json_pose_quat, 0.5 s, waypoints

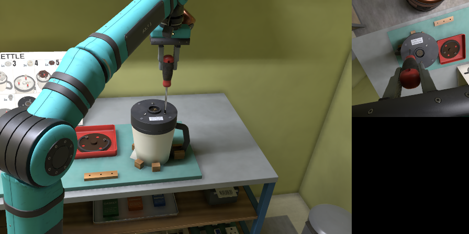R 352 -533 388, 0 0 -100, 44 90 0, 31. Base. Camera -412 10 811, 67 -51 -54, -57 -82 7
{"arm": {"position": [0.352, -0.533, 0.388], "rotation": [0.001, 0.227, 0.974, -0.001], "gripper": 0.031}, "base": [0.000, 0.000, 0.000]}

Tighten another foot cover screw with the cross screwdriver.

{"arm": {"position": [0.353, -0.533, 0.387], "rotation": [0.001, 0.742, 0.671, 0.000], "gripper": 0.022}}
